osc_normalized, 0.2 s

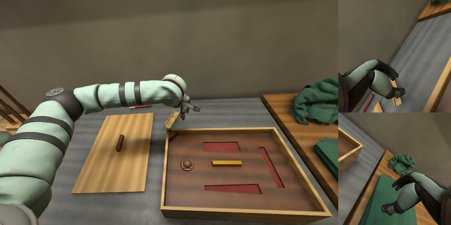R 519 -361 171, 0 -1 -100, 100 1 0, 50, tips 13 8 105, 18 70 106, 3 70 106. L 591 166 124, -1 -1 -100, -100 -6 1, 30, tips 13 -18 105, 18 -60 105, 4 -61 105. Base. Head 23 31. Camera 193 34 530, 65 33 -68, 38 -92 -9

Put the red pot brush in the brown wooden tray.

[0.000, 0.000, 0.000, 0.000, 0.000, 0.000, -0.25, 0.000, 0.000, 0.000, 0.000, 0.000, 0.000, 0.000, 0.000, 0.000, 0.097, 0.307, -0.082, -0.002, -0.003, 0.108, 0.26, 0.000, 0.000, 0.000, 0.000, 0.000, 0.000, 0.000, 0.000, 0.000, 0.000, 0.000, 0.000, 0.000, 0.000]
